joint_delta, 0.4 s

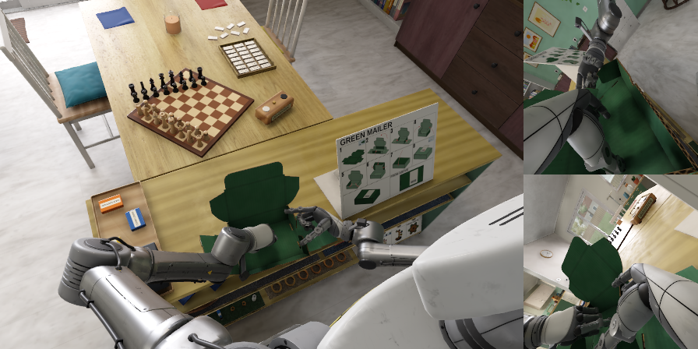R joints 0 40 -55 95 32 20 90, 453 -112 826, 10 99 -4, 98 -10 -18, 74, tips 9 -10 133, 19 112 135, 7 47 81, -11 43 72. L joints 57 36 -114 96 -14 -20 57, 465 10 767, 28 0 -96, -3 100 -1, 51, tips 11 -4 134, 15 -96 135, 7 -47 79, -11 -43 70. Torso joints 845. Base. Camera 90 241 1779, 50 -29 -82, -43 -90 6

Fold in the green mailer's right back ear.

R483493495490490527481499t501500500i496501499m500500500r500500500 L484499511482492516499498t500498500i501501501m500500499r500500500 T499 B500500500
